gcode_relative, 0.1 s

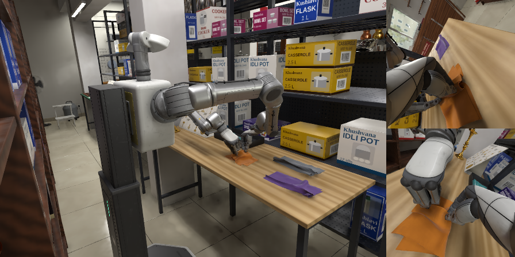R 633 -25 50, -14 1 -99, 6 100 0, 0, tips 18 48 134, 18 63 135, 7 48 68, -11 47 60. L 565 -11 43, 36 -2 -93, 0 100 -2, 0, tips 17 -44 135, 17 -60 135, 7 -49 67, -11 -47 60. Base. Camera -340 -1016 597, 51 82 -28, 84 -54 -6

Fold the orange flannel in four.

T1 G91 G1 X-0.2 Y-0.4 Z0.0
T1 M100 (thumb) -2.5 -18.5 4.0
T1 M100 (index) -2.3 15.0 4.0
T1 M100 (middle) 0.0 -0.5 4.2
T1 M100 (ring) 0.0 -1.1 3.7
T2 G91 G1 X0.0 Y0.0 Z0.0 A0.0 B0.0 C0.0 S1.7
T2 M100 (thumb) -2.0 12.6 1.4
T2 M100 (index) -1.0 -10.5 1.4
T2 M100 (middle) 0.0 1.5 3.7
T2 M100 (ring) 0.0 0.6 2.7
